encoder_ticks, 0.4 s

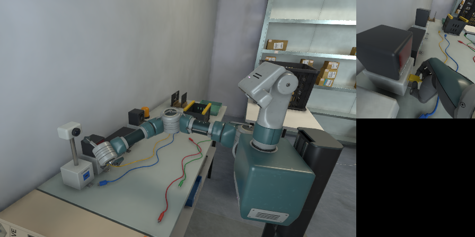R joints 91 20 -104 72 -124 105 -17, 677 -166 39, 45 -15 -88, -24 -97 4, 6, tips 17 32 106, 18 61 109, 6 45 63, -11 44 55, -22 42 50. Torso joints 657. Base. Camera 252 550 630, 12 -91 -39, -99 -15 5
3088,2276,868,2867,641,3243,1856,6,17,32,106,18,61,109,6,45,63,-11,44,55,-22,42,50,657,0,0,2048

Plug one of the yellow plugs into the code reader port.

3087,2269,868,2846,639,3234,1846,8,17,31,106,18,62,109,6,45,63,-10,43,55,-22,42,50,657,0,0,2048
